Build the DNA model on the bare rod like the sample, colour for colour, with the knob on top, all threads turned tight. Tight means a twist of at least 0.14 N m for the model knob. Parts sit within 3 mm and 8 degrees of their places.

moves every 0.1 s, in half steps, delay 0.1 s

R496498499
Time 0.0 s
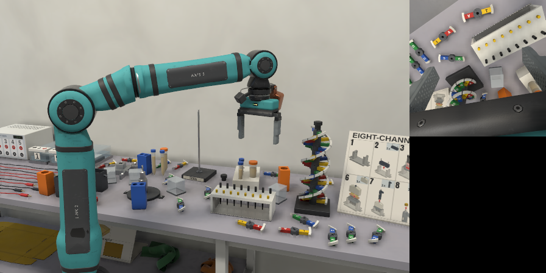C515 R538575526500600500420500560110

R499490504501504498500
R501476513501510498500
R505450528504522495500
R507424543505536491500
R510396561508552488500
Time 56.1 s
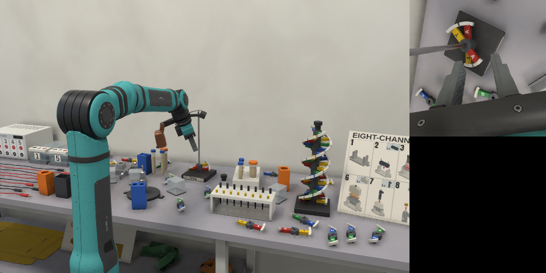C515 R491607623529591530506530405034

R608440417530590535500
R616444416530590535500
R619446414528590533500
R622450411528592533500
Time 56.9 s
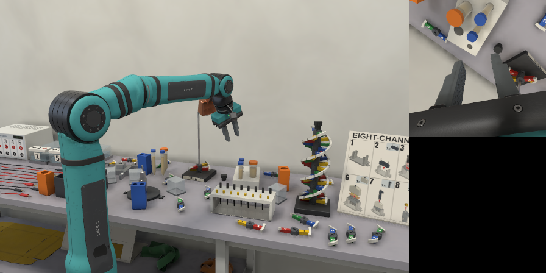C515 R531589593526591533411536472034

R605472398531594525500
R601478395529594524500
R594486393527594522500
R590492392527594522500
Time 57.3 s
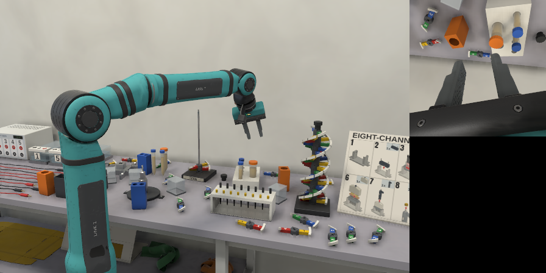C515 R547585577530589534406522525034

R581498392527594522500
R578504391529596524500
R574514390529594524500
R570522388528594526500
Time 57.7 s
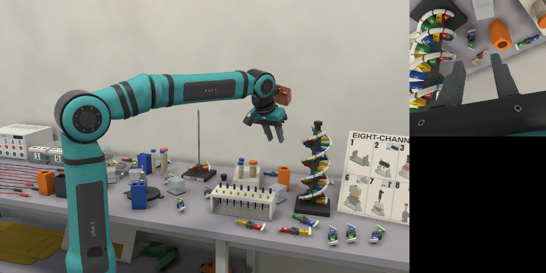C515 R562585558535588531433500575034

R567530392526594526500
R564538395528594528500
R566544402528592528500
R567550406531592531500
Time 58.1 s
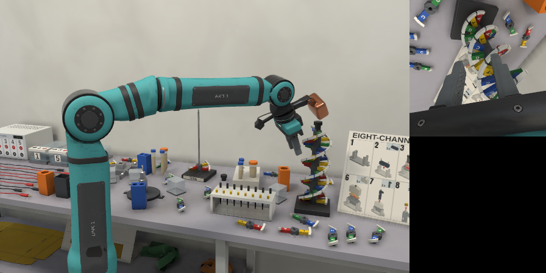C515 R576590537536589526494474596034

R571558416531590531500
R573562422533590532500
R575564429533590532500
R576566434535590532500
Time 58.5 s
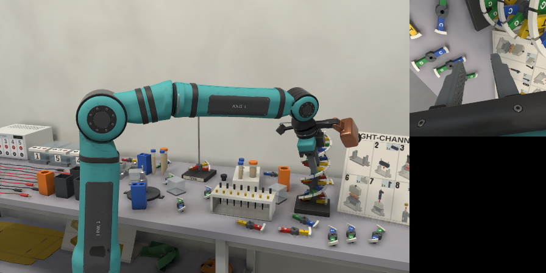C515 R587599523533591525544461581034

R577568438535590532500
R576568442535590532500
R575566446535590532500
R574566450535590530500
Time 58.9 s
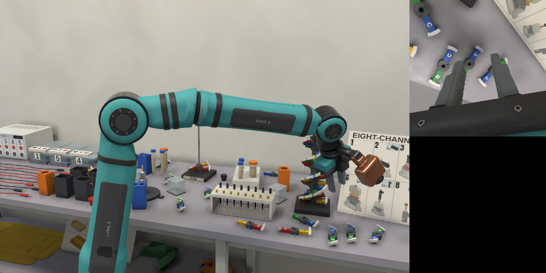C515 R602613511529591528588463529034

R575564452535590530500
R572564455535588530500
R567558458533584530500
R560552462530576527500
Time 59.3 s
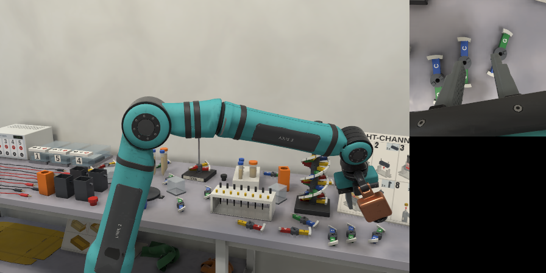C515 R615625502528590533594481471034

R545540471525562521500
R531528479519544514500
R515514490511524507500
hold
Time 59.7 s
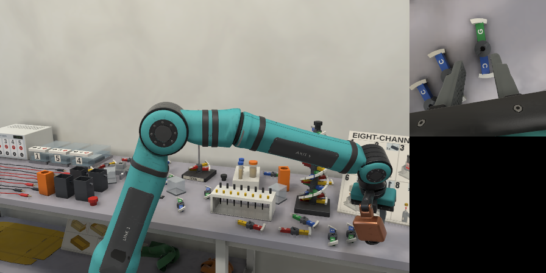C515 R624632498530588536578499438034

hold
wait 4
R496496501
hold
hold
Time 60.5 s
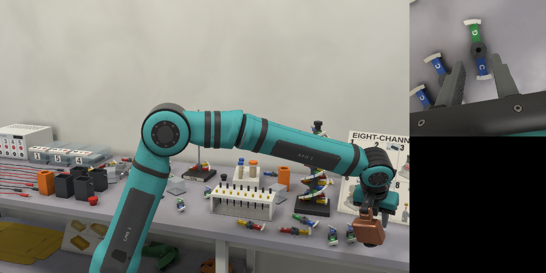C515 R624633497530588536577500436034

R496496501
hold
hold
R498504499
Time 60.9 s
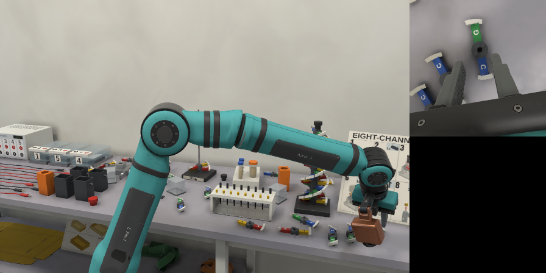C515 R624632498530588536577500436034

R498514499
R500530500
R500540500
R501548498
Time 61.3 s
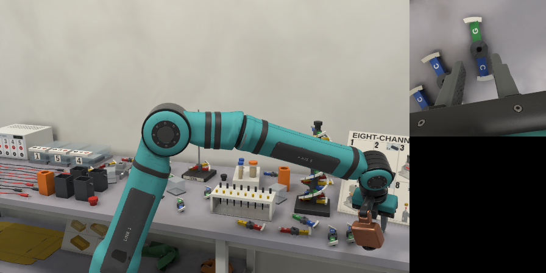C515 R624637498530588536577500436034

R499546498
R497536497
R498522499
hold
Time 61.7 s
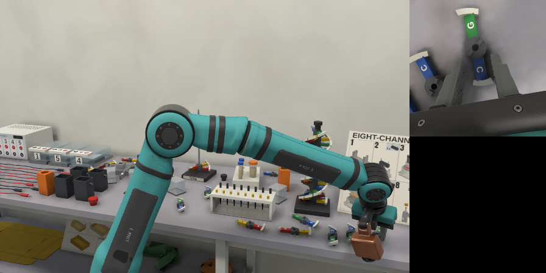C515 R624644497530588536577500436034

hold
hold
hold
R498498499500500500466
hold
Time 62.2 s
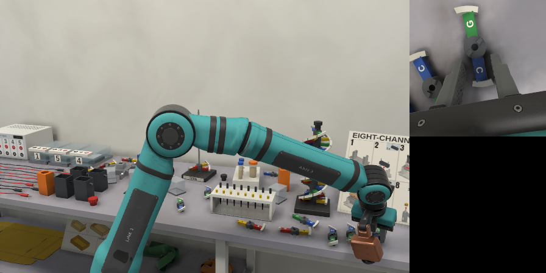C515 R624645497530588536577500436031

hold
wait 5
R498486499
R498472499
R497446503501500498500
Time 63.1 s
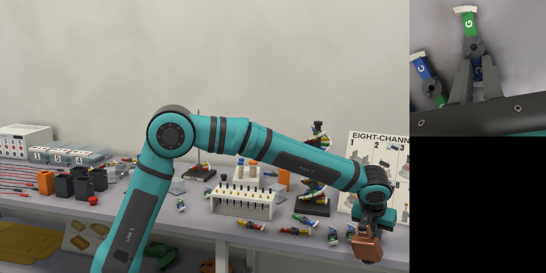C515 R624644497530588536577500436013

R495424509499498496500
R494394521500494492500
R489372532500490485500
R485358548499488479500
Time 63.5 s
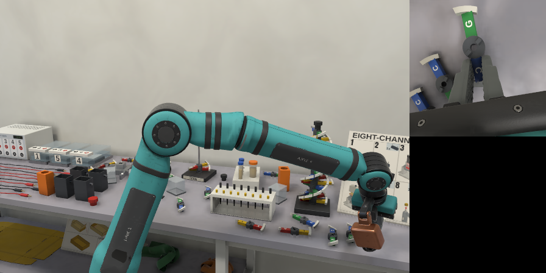C515 R624634499531588536578498437013

R480352559499486473500
R477348568500484471500
R474348572500484471500
R469350575500486471500
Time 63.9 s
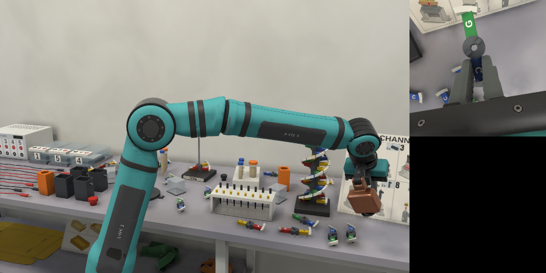C515 R621609508540583538582487444013

R464352577499488473500
R457356582501490473500
R452362586501490475500
R442370590500490477500
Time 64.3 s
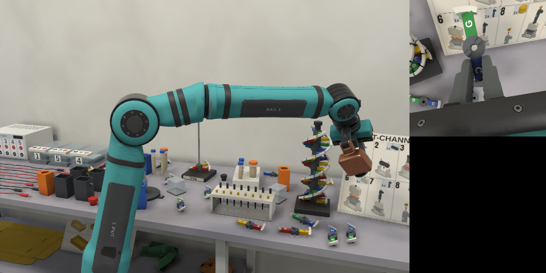C515 R615580524551575541582471451013

R433378594499490481500
R423392599499490487500
R414406603498490491500
R404422609499488496500
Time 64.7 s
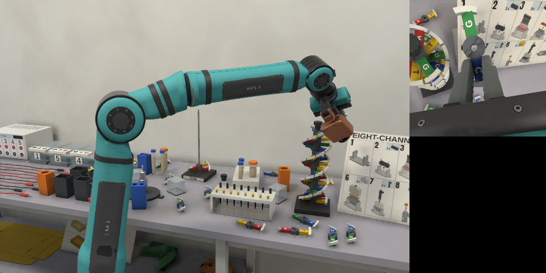C515 R606562538556570543581462455013

R393434610498486499500
R385450612497486503500
R380462612496486507500
R374474611497486510500
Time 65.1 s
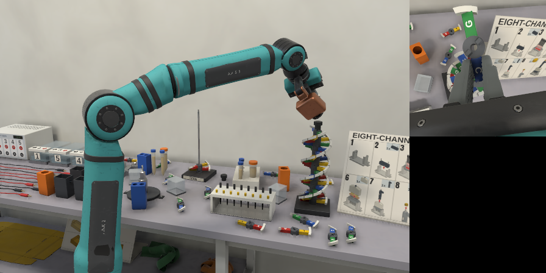C515 R586549560553571546584461463013

R372482610496484514500
R369490607496484515500
R367496609495482517500
R367504609497482518500
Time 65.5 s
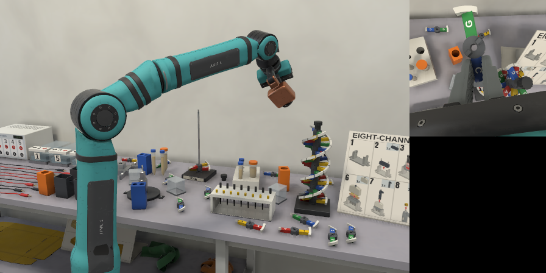C515 R567547577545575548589466470013

R365506608497482520500
R365510606497482520500
R365514606496480522500
R366518604496480522500
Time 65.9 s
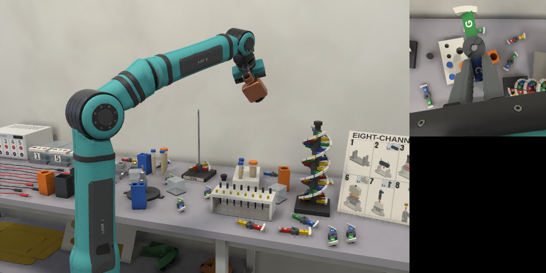C515 R541548599530581550595476481013

R366522604496480522500
R366526604494480521500
R368530603494480521500
R371536600492480521500
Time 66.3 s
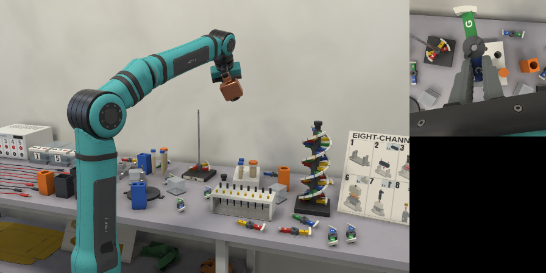C515 R521551615517585551599486491013

R378542591493482519500
R397552573494484515500
R421556555495488511500
R452550532498492508500
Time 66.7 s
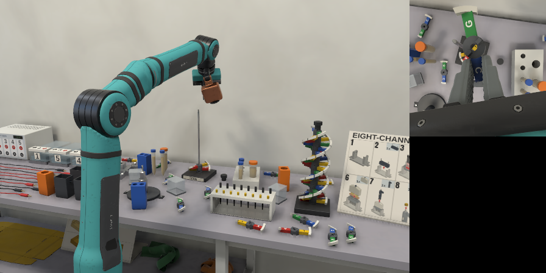C515 R500559632502588547600496502013

R473540515498496506500
R490524506
hold
hold
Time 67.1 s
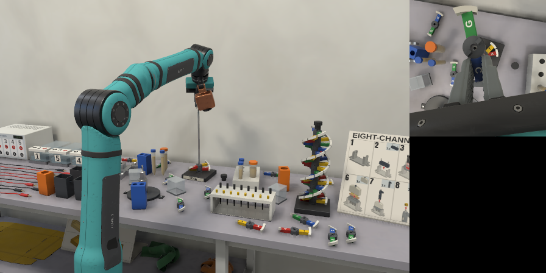C515 R493567636497589546600500506013

hold
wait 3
R501498496
R502498494
hold
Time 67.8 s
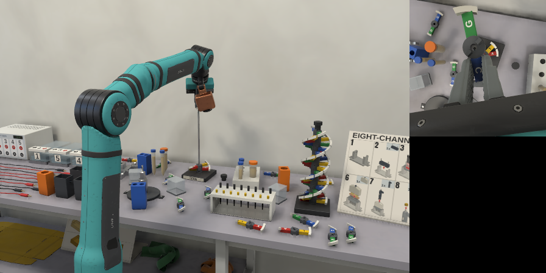C515 R493567636497589546600500506013

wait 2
R498498499
R498502499
R496506501
R496510501
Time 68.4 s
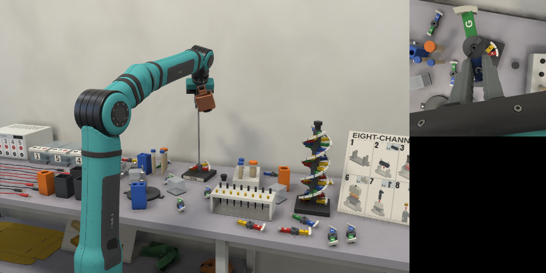C515 R493567636497589546600500506013

R496510501
R498510499
R499510498
R499512498
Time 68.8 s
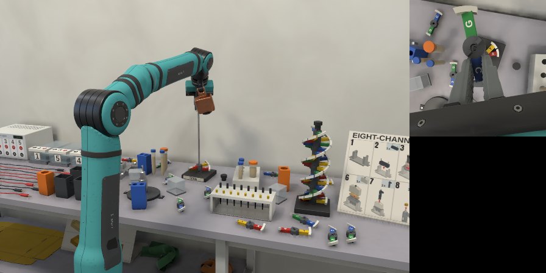C515 R493570637497589546600500506013

R499512498
R499512498
hold
R501502498
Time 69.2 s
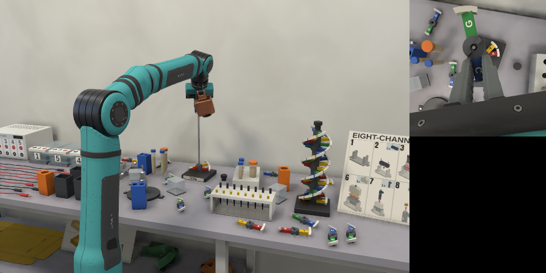C515 R493572637497589546600500506013

hold
hold
R499502498
R499506498
R499506498
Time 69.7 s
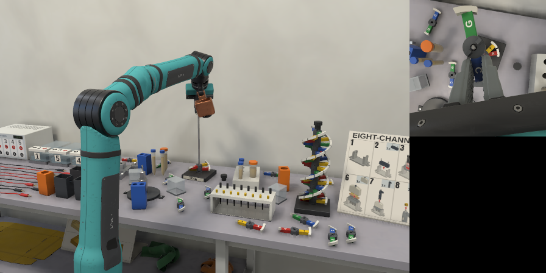C515 R493573637497589546600500506013

hold
hold
hold
R499508496
R499522496500502500500
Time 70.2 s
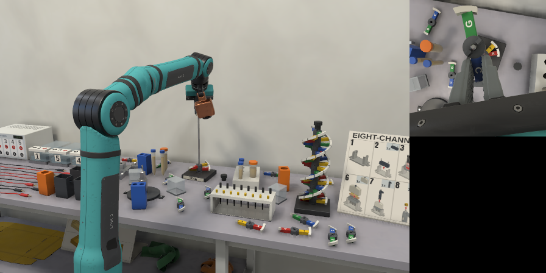C515 R493574637497589546600500506013

R499548496500508500500
R497570497500514500500
R497592497500518500500
R497606497500520500500
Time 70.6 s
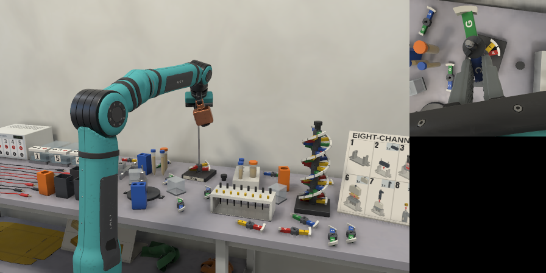C515 R493585636500589546600501499013

R495614496500520500500
R495618496498522499500
R495618496498522499500
R494616498498522499500
